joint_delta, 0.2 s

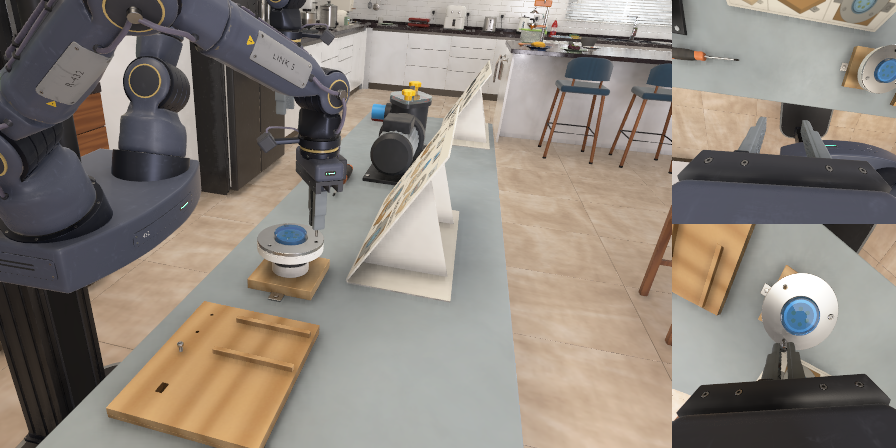R joints -4 51 31 91 -48 63 -156, 477 -26 127, 0 0 -100, -54 84 0, 8. L joints 5 0 12 116 -21 68 16, 339 236 262, 0 0 -100, 0 -100 0, 50. Torso joints 535. Base. Camera 649 -769 486, -16 89 -43, 98 20 5

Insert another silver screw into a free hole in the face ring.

R500504498501498496503493 L500501500500500500500500 B500500500
